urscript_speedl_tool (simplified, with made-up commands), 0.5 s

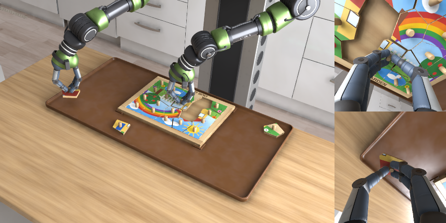R -317 888 1274, 0 100 0, 93 0 36, 1, tips 0 -11 145, 12 8 147, -12 7 146. L 86 924 1274, 3 100 1, -100 3 0, 3, tips 0 11 145, 12 -9 146, -12 -9 147. Base. Camera 963, 2 61 79, 100 -4 0

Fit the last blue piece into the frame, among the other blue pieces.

right: speedl(in_tool([-0.105, 0.185, 0.001, -0.03, -0.01, 0.25]), a=5)
right: rq_move(255)
right: set_thumb([0.000, 0.000, 0.000])
right: set_index([0.000, 0.000, 0.000])
right: set_middle([0.000, 0.000, 0.000])
left: speedl(in_tool([0.014, -0.002, -0.063, -0.07, 0.02, 0.23]), a=5)
left: rq_move(213)
left: set_thumb([0.000, 0.008, 0.000])
left: set_index([0.000, -0.011, -0.001])
left: set_middle([0.000, -0.010, -0.001])
set_base([0.000, 0.000, 0.000])
